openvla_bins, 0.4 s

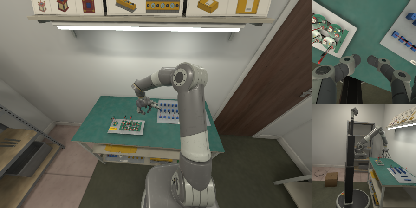R -87 69 904, 10 66 74, 90 -38 22, 12, tips 0 -19 176, 30 122 159, 0 17 178, -30 121 160. Base. Head -7 46. Camera 897, 0 -70 -72

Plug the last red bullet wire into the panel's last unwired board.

192 103 162 129 107 106 22 128 128 128 128 129 127 128 128 128 128 129 128 128 128 128 128 128
